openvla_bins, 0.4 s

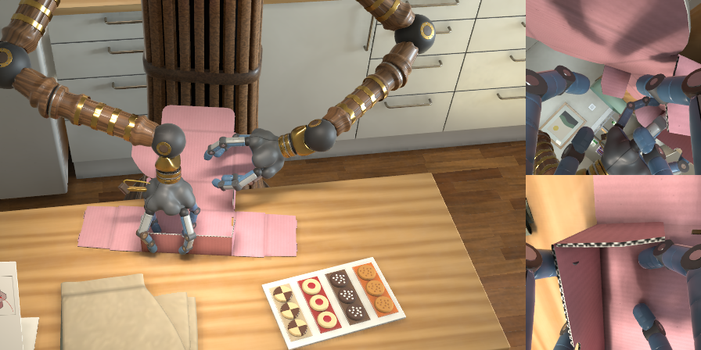R -235 160 1913, -5 85 53, 72 -33 61, 82, tips 0 -51 179, 51 0 178, -1 51 179, -52 0 179. L -114 -21 1977, -91 28 30, 41 59 70, 77, tips 0 48 179, 49 0 179, 0 -48 179, -49 0 179. Base. Camera 2365, 5 -70 -71

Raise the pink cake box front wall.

128 128 128 128 128 128 123 128 127 128 128 128 128 128 129 129 128 128 128 130 149 94 180 105 122 102 128 128 128 128 128 128 128 128 128 128 128 128 128 128 128
